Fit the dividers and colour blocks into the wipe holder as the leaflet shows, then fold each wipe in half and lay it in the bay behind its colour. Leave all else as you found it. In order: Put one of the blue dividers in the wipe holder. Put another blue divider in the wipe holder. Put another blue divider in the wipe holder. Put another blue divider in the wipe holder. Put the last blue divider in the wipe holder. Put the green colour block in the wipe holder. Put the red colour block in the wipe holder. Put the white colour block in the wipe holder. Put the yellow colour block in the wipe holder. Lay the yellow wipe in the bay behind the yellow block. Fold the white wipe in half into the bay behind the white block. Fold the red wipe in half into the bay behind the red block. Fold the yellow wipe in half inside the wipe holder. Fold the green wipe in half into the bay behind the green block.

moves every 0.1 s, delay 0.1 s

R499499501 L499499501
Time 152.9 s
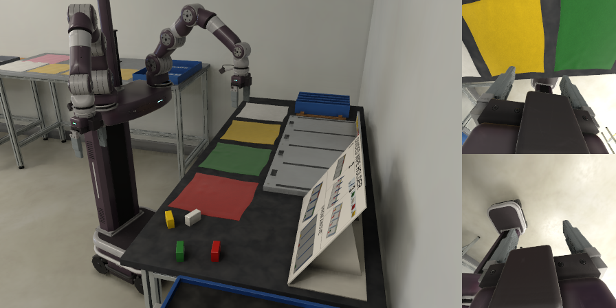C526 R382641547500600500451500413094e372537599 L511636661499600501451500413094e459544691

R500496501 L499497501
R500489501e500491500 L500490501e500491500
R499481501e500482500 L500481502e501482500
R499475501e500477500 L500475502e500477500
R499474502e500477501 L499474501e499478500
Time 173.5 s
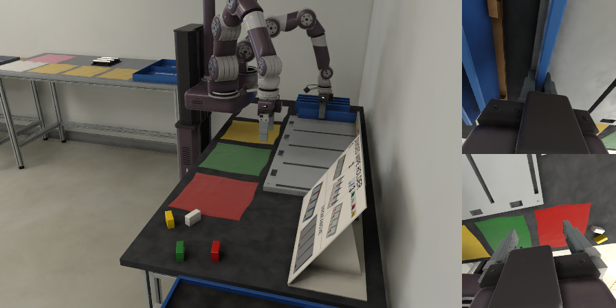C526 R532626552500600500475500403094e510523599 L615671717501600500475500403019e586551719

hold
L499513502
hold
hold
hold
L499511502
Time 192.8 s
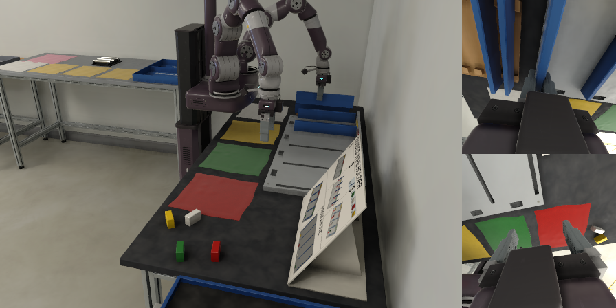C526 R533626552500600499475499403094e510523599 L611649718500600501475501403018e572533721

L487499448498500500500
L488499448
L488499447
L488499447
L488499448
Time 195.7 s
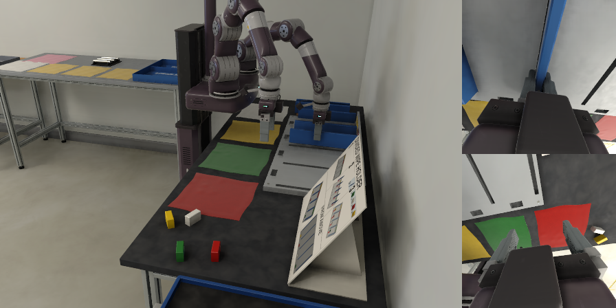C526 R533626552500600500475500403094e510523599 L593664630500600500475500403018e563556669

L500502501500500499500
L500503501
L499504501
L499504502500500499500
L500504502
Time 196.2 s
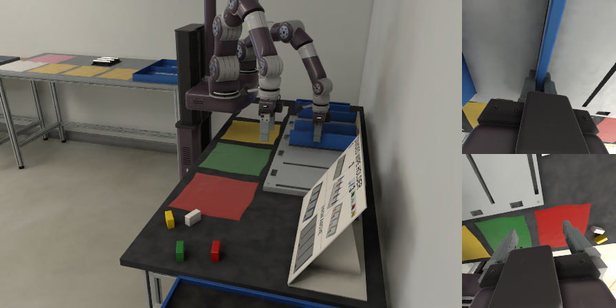C526 R533626552500600500475500403094e510523599 L593666630500600500475500403018e563558668

L500504501
L500504501
L499504501
L499504501
L499504501
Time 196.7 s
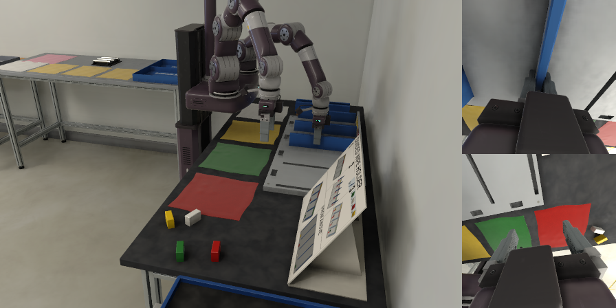C526 R533626552500600500475500403094e510523599 L593669630501600500475501403018e563560667

L499504501
L499503501
L500504501
L500505501
L500499501
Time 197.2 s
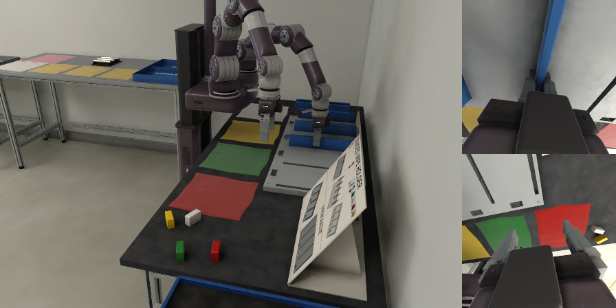C526 R533626552500600500475500403094e510523599 L593670630501600500475501403018e564561667

hold
hold
hold
hold
hold
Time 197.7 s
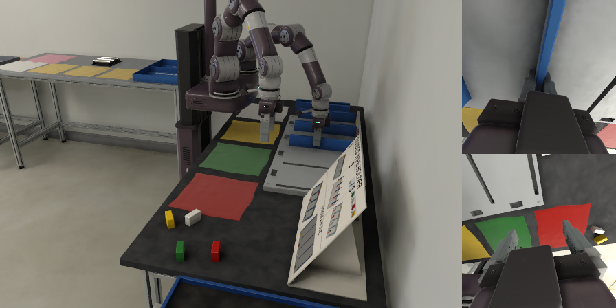C526 R533626552500600500475500403094e510523599 L594670630501600500475501403018e563561667

L499499502500500500515
hold
L499499501
hold
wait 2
L499489501500500501500
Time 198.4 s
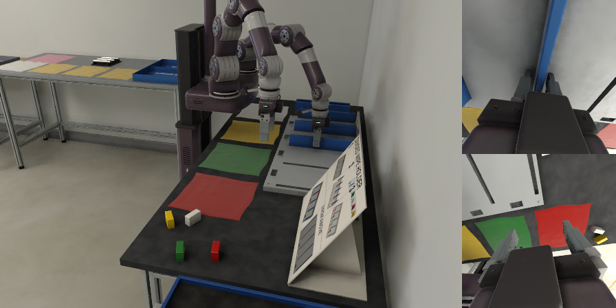C526 R533626552500600500475500403094e510523599 L593670630501600500475501403033e563561667

L499477502
L500466506
L502462512
L505472527500500501500
L508487541
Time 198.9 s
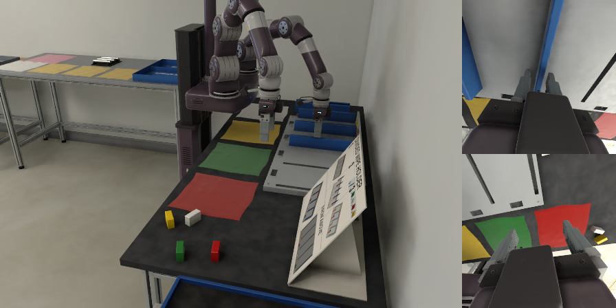C526 R533626552500600500475500403094e510523599 L594658632501600500475500403033e562551671

L510496548
L510499549
L510500549
L510499549
L510499549
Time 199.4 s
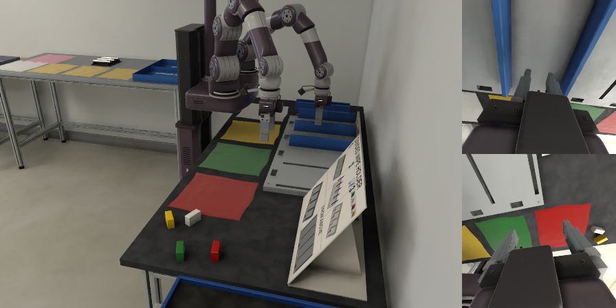C526 R533626552500600500475500403094e510523599 L598655656500600499475499403033e565542684

L510500550
L510500550
L510500550
L510500550
L510500549
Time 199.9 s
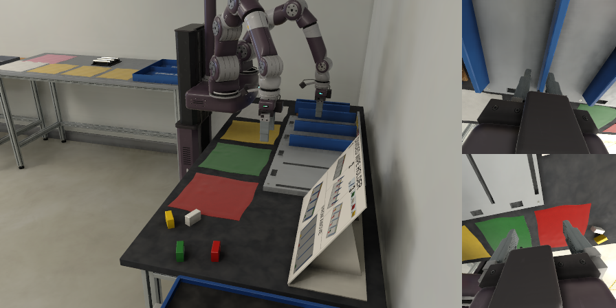C526 R533626552500600500475500403094e510523599 L603655681499600499475499403033e570538699

L510500549
L509500550
L510500550
L510500550
L510499549
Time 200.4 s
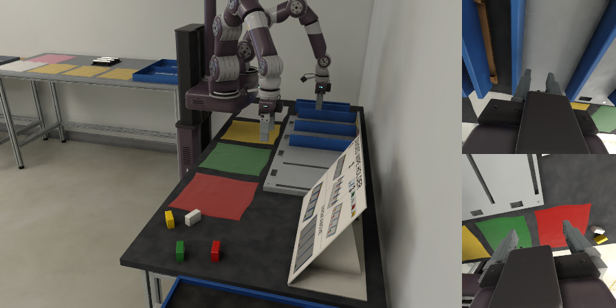C526 R533626552500600500475500403094e510523599 L608655707499600499475499403033e574537714

L510499549
L510500550502500499500
L510500550
L510500549
L509501549
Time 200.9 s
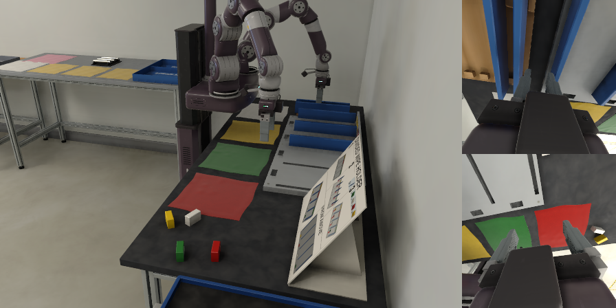C526 R533626552500600500475500403094e510523599 L613655732500600499475499403033e576538729

L509506547
L508513542
L504524526
L501531511
L500529502
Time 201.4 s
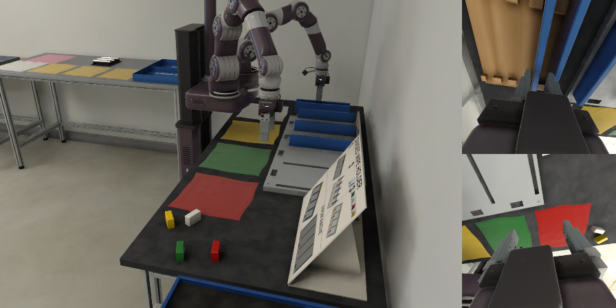C526 R533626552500600500475500403094e510523599 L617660754500600499475499403033e579546742

L500521500
L499511500
hold
hold
L499499500500500500467
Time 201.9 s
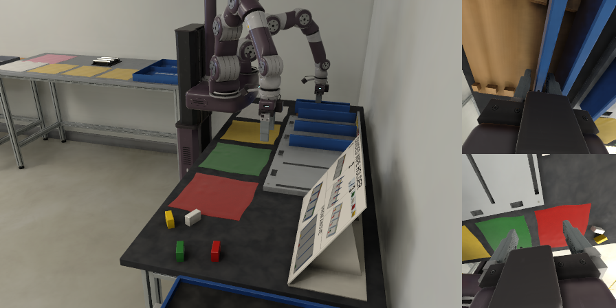C526 R533626552500600500475500403094e510523599 L617670754500600500475500403033e583553744

hold
hold
hold
hold
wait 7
L499489500
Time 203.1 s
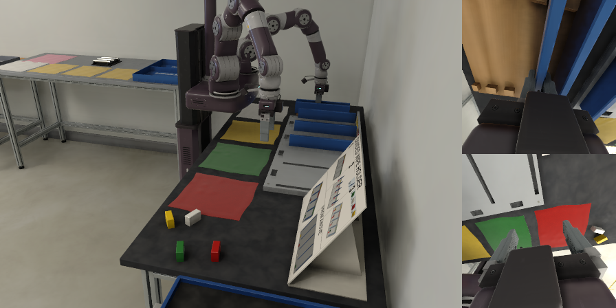C526 R533626552500600500475500403094e510523599 L617670754500600500475500403018e583553744

L499477499
L499463499
L498454497
L495458485
L491470470499500500500
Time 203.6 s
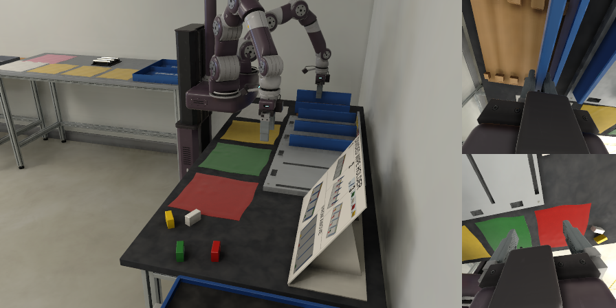C526 R533626552500600499475499403094e510523599 L617654753500600500475500403018e577543742

L489484459
L488494454
L486499452
L486500451
L486499451
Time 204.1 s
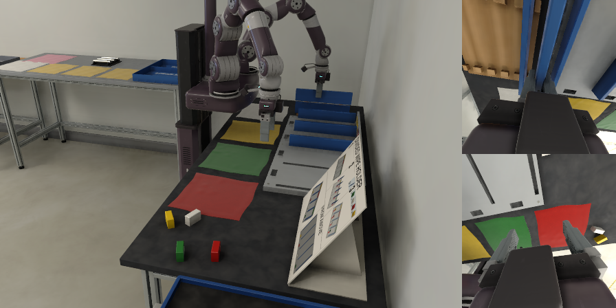C526 R533626552500600499475499403094e510523599 L612649730500600501475501403018e572534729

L486499451
L486500452
L486500451
L487499451
L486499451
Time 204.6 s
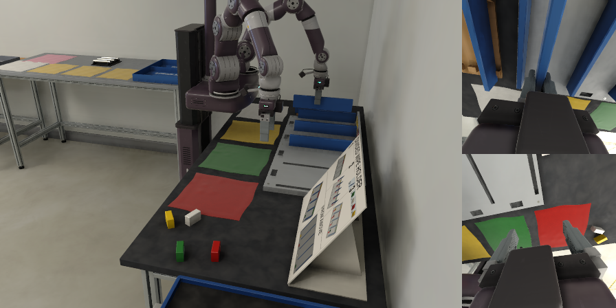C526 R533626552500600499475499403094e510523599 L605649704500600501475501403018e569533714

L486500451
L486500452
L487499452
L486499452
L487499451
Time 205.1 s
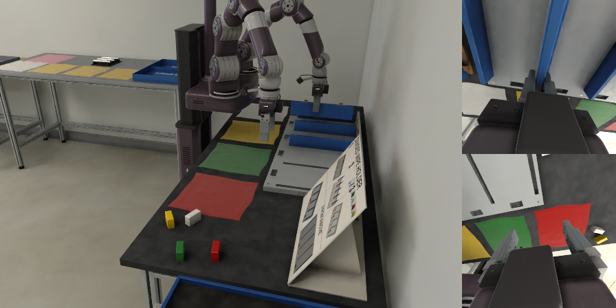C526 R533626552500600500475500403094e510523599 L599650678500600501475501403018e565534699

L486499452
L487499457498500500500
L489499462
L492499470
L494499480
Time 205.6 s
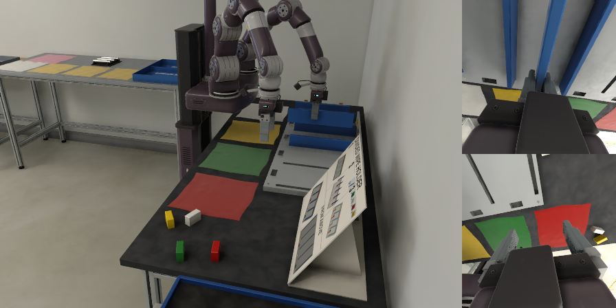C526 R533626552500600500475500403094e510523599 L593650655500600500475500403018e561538685

L497499489
hold
hold
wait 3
L499498502
hold
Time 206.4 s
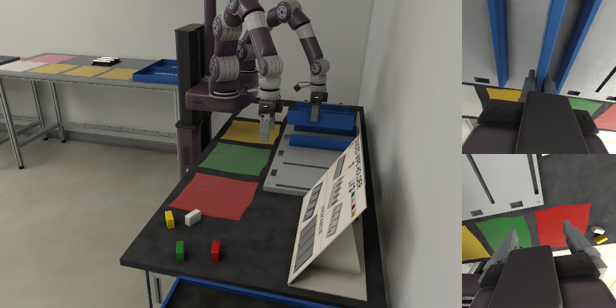C526 R533626552500600500475500403094e510523599 L592650650500600500475500403018e560539682

hold
hold
B500497500
B501489500
B502478500
L499499498 B502466501
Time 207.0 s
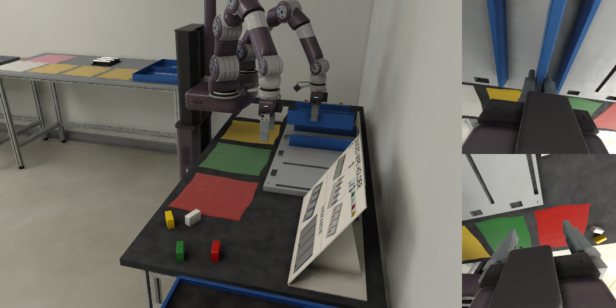C526 R533626551500600499475499403094e510523597 L592650650500600499475499403018e560539681

B503456501
B504448501
B504442500
B504439501
B505439501
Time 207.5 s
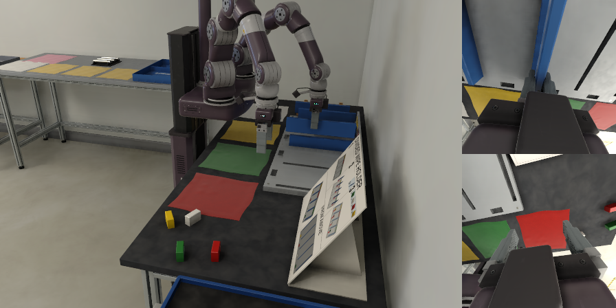C526 R529626526500600500475500403094e506523573 L588650625500600500475500403018e555539657

B505440501
B504444501
B503450501
B503460500
B502470500
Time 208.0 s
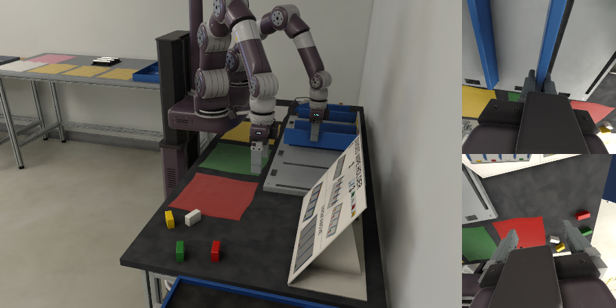C526 R523626495500600500476500403094e500522543 L582650595500600500476500403018e550539627

B501481500
B501492500
hold
hold
hold
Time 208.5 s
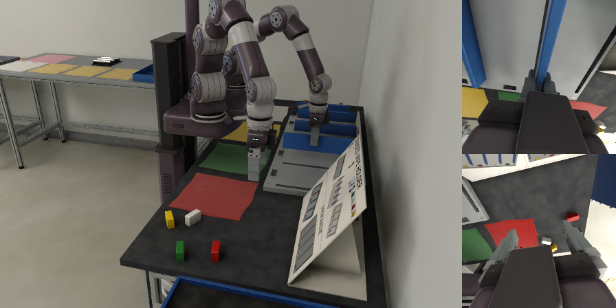C526 R522626487500600500476500403094e499522535 L581650587500600500476500403018e548539618

hold
hold
hold
hold
L500500502
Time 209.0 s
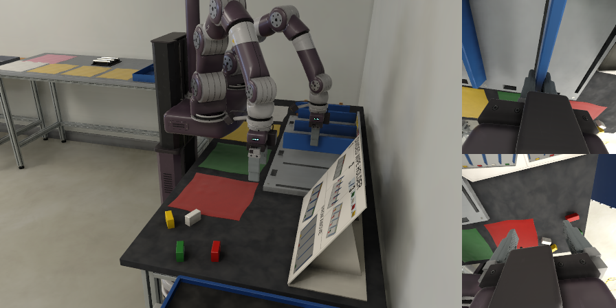C526 R522626487500600500476500403094e499523534 L581650586500600500476500403018e548539618

L500507501
L501515500
L502522500
L502526501
L502523501
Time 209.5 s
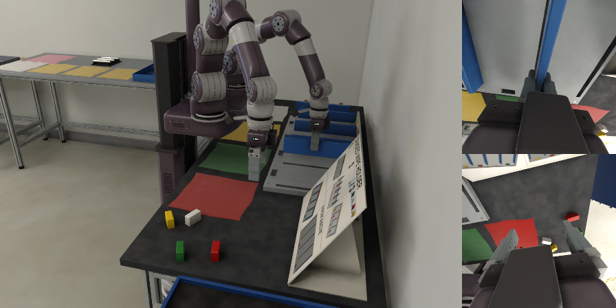C526 R522626487500600500476500403094e499523534 L581656586500600500476500403018e551544616

L500516502
L500507502
hold
hold
hold
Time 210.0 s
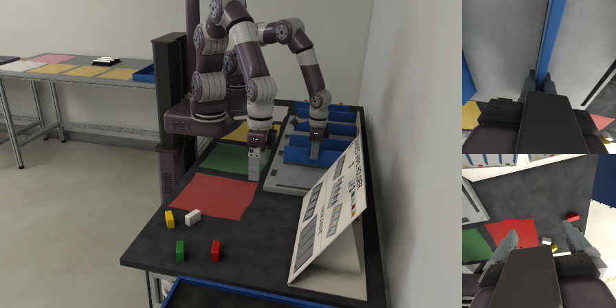C526 R522626487500600500476500403094e499523534 L582664586500600500476500403018e553549614

hold
L499500501
L499502501500501499500
L499503501
R499499501 L499504502
L499504502
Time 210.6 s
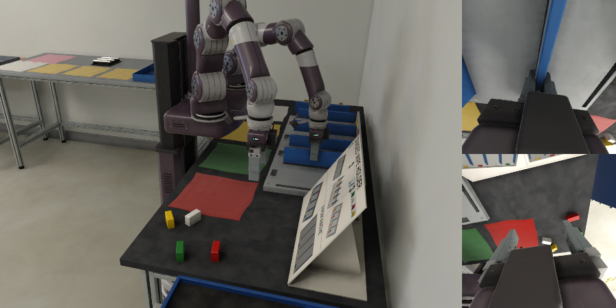C526 R522626487500600500476500403094e499523534 L582666586500600500475500403018e553550614

L500504502
L500504501
L499504501
L499504501
L499504501
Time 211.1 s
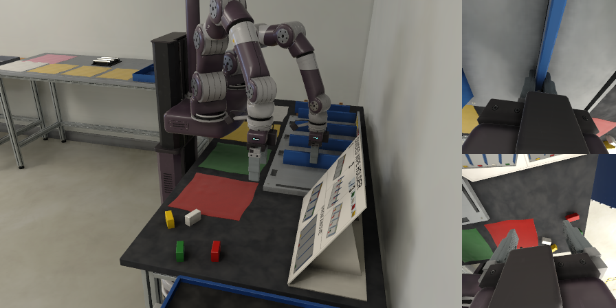C526 R522626487500600500476500403094e499523534 L582669587500600500475500403018e554552613

L500504501
L500504501
L499504501
L499506501
L500499501
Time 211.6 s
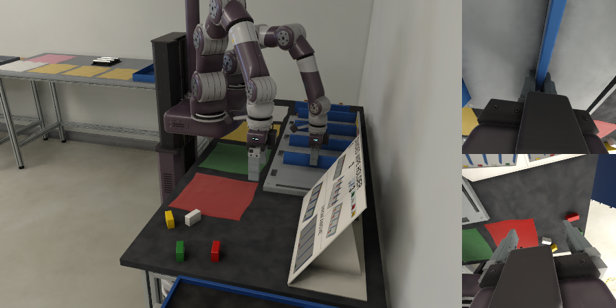C526 R522626487500600500476500403094e499523534 L582671586500600500475500403018e555554612

L499499502
hold
hold
hold
hold
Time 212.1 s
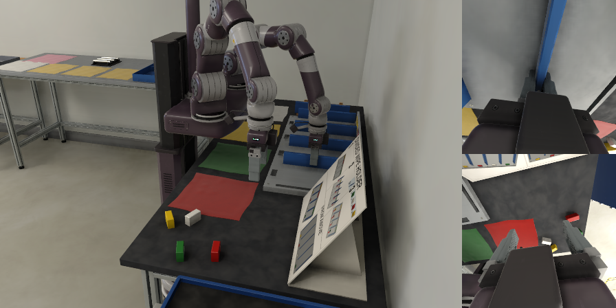C526 R522626487500600500476500403094e499523534 L582671587501600500475500403018e555554613

L499499501501500500515
hold
hold
hold
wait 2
L499488501
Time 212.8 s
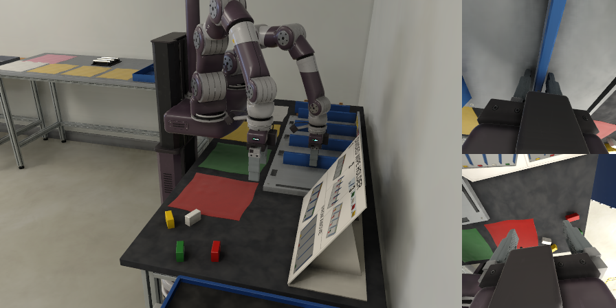C526 R522626487500600500476500403094e499523534 L582670587500600501475501403033e555554612

L500476502499500500500
L501465508
L502461517
L507473532
L510489546500500501500
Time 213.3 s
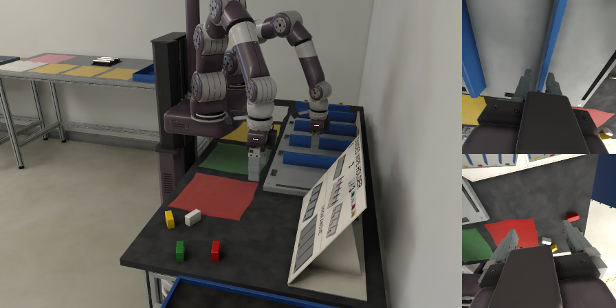C526 R522626487500600500476500403094e499523534 L583656591501600499475500403033e552544618

L511498553
L512499554
L512499553
L511500553
L511500554
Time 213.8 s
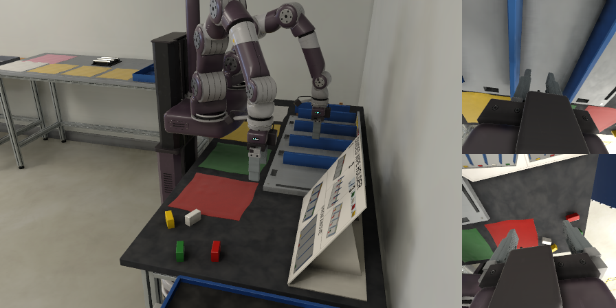C526 R522626487500600500476500403094e499523534 L588655618500600499475499403033e556538633

L511500554
L511500554
L512500554
L511499554
L511499553
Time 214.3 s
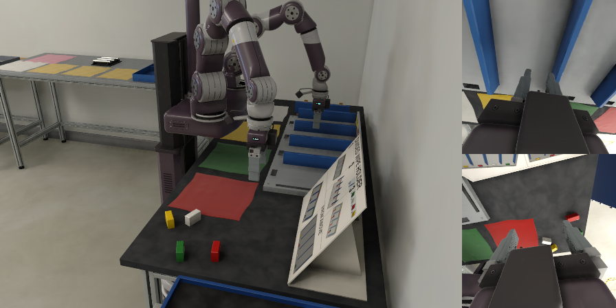C526 R522626487500600500476500403094e499523534 L594655646499600498475498403033e560537650

L511499554
L511500554502500499500
L511500554
L512500554
L511500554
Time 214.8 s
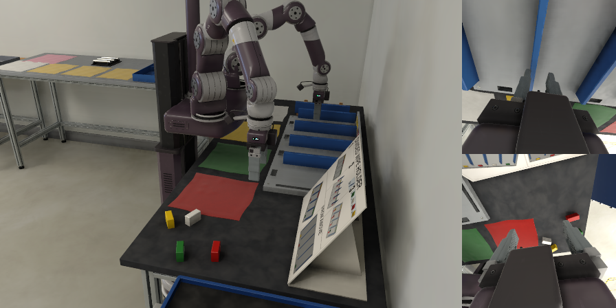C526 R522626487500600500476500403094e499523534 L599655674500600499475499403033e562538667

L511499553
L511499553
L511499554
L511500554
L511500553
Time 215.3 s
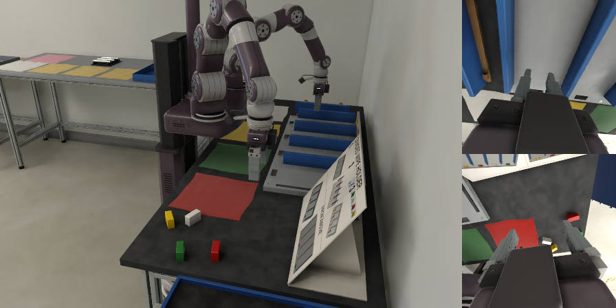C526 R522626487500600500476500403094e499523534 L605655701500600499475499403033e564543683

L511500553
L510499553
L510499553
L510500552
L509501547
